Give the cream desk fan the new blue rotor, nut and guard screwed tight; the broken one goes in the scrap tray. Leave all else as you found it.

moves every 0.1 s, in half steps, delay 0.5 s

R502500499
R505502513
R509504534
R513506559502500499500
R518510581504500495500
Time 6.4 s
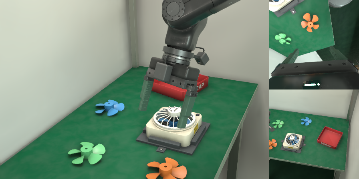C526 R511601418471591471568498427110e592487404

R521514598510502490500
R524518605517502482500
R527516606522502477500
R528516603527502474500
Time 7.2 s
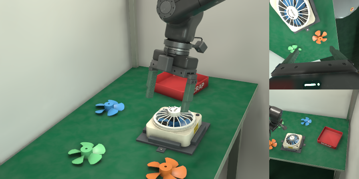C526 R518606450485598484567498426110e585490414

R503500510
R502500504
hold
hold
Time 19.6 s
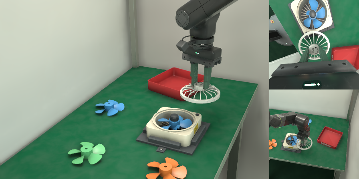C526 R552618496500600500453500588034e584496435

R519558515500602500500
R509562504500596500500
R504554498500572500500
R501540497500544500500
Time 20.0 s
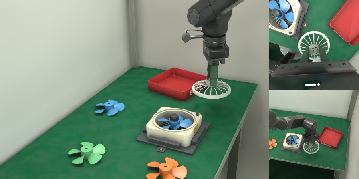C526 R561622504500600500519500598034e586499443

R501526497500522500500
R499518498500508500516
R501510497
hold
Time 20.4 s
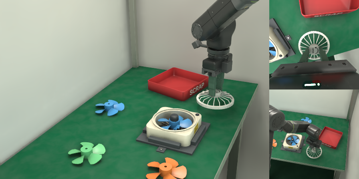C526 R563635507500600500577500564034e582505451

hold
hold
hold
hold
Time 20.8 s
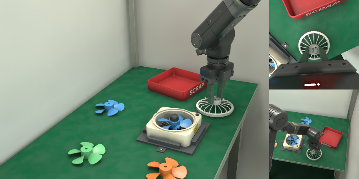C526 R563640507500600500583500556034e580507453

hold
R501476497503506501494
R498452496503520501500
R486432482500552500500
R470428469498584501500
R448444449500600500500
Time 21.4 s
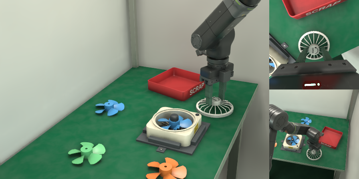C526 R563639507500600500583500556050e580507453

R431468435500606500500
R423488428500608500500
R422496426498608501500
R422498426498606501500
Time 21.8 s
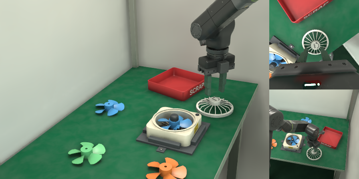C526 R560627504500600500597500523044e584501445

R425498427501604502500
R432500432501596502500
R442500443499584503500
R458502459498562501500
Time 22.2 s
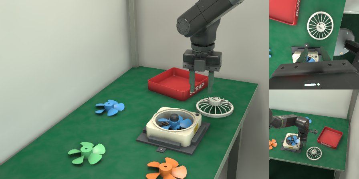C526 R542623487500600500578500438044e579498434

R472504474498540501500
R488502486500520500500
hold
hold
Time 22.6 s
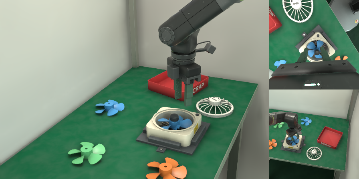C526 R529623475500600501529501404044e573498427

hold
hold
hold
R500514500501528502500
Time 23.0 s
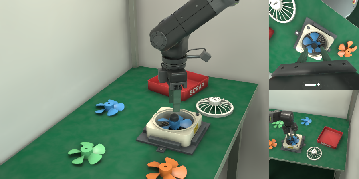C526 R525624471500600500510500401044e571499426

R500528500501554502500
R502534499498556501500
R502530499498546501500
R502526499500528500500
R502520499500510500460
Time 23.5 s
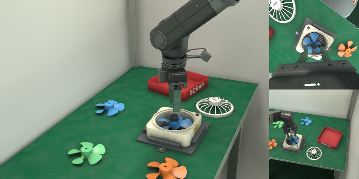C526 R525624471500600500508500400044e570499426

R502510499500500500460
R502502499500500500460
hold
R502498499501500502474
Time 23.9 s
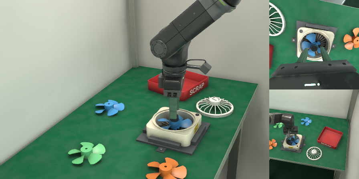C526 R525632471500600500469500405044e566502429

R502498499
hold
hold
R502498499500452500500
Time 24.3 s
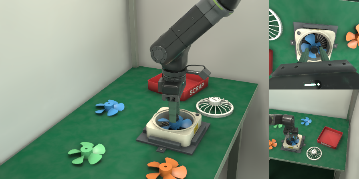C526 R525633471500600500468500405024e565503429

R502498499500406500500
R502498499500390500500
R502498499502388499500
R502498499502388499500
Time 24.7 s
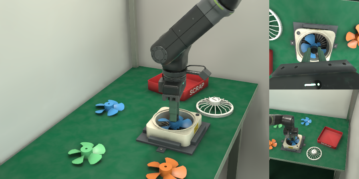C526 R525633471500600500468500405024e566503429

R502498499500388500500
R502498499500388500500
R502498499503388501500
R502498499501388502500
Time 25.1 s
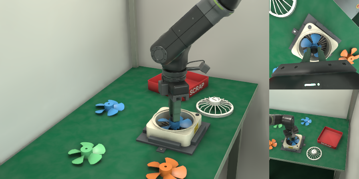C526 R525633471500600500542500409024e566503429

R502500499500388500500
R502500499500390500500
R502500499501390502500
R502500499501388502500
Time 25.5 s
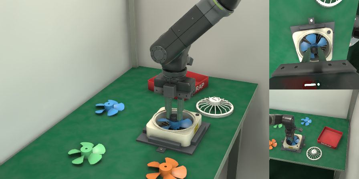C526 R525633471500600500598500481024e566503429

R502500499500388500500
R502500499500388500500
R502500499501388502500
R502500499500388500500
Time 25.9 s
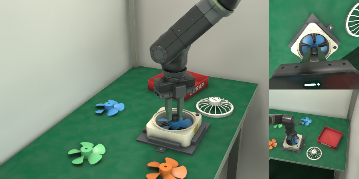C526 R525633471500600500586500551024e566503429

R502500499500388500500
R502500499500388500500
R502500499500390500500
R502500499500390500500
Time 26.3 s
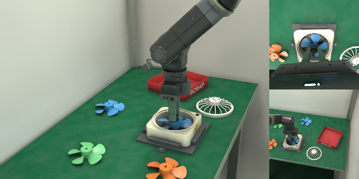C526 R525633471500600500519500598024e566503429

R502500499500388500500
R502500499500388500500
R502500499500388500500
R502500499500388500500
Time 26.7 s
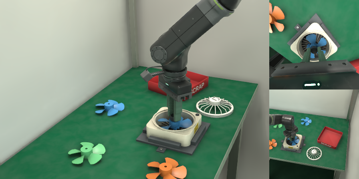C526 R525633471500600500432500573024e566503429

R502500499500388500500
R502500499501388502500
R502500499501396502500
R502500499500436500500
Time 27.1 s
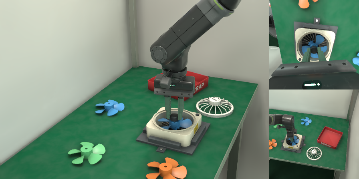C526 R525633471500600500400500509024e566503429

R502500499500476500500
hold
hold
R502500499500502500510
